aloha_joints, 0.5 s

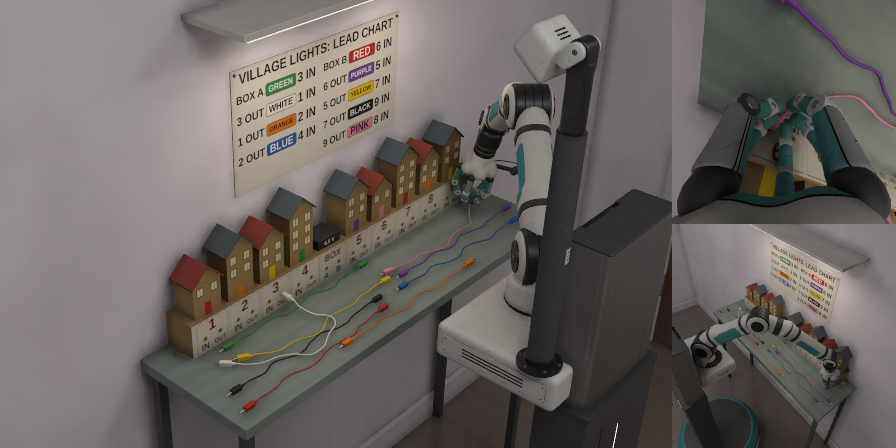R joints 46 48 77 15 47 -127, 567 -466 901, 25 0 -97, 31 95 8, 15, tips 0 -16 147, 17 -5 147, 9 13 147, -6 13 146, -12 -7 146. Torso joints 667. Base. Camera -801 1596 2229, 58 -64 -50, -74 -67 1
[0.810, 0.835, 1.335, 0.257, 0.812, -2.220, 0.10, 0.000, -0.016, 0.147, 0.017, -0.005, 0.147, 0.009, 0.013, 0.147, -0.006, 0.013, 0.146, -0.012, -0.007, 0.146, 0.667, 0.000, 0.000, 0.000]

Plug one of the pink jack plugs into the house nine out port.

[0.823, 0.820, 1.374, 0.374, 0.746, -2.322, 0.12, 0.000, -0.016, 0.147, 0.014, -0.005, 0.145, 0.010, 0.013, 0.147, -0.017, -0.011, 0.136, -0.010, 0.019, 0.138, 0.667, 0.000, 0.000, 0.000]
